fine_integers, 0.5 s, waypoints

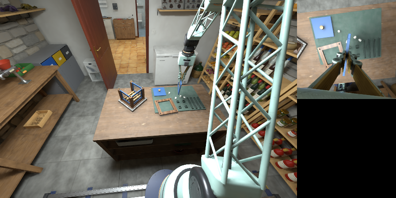R 813 -166 1147, 0 -2 -100, -25 -97 2, 6. Base. Head -5 47. Camera 60 204 1707, 68 -5 -73, -8 -100 0
81332,-16599,114695,30956,-3974,-11,604,0,0,0,-803,8157

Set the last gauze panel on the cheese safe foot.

84968,2220,118363,30650,-6725,-51,0,3,8,0,-818,8156
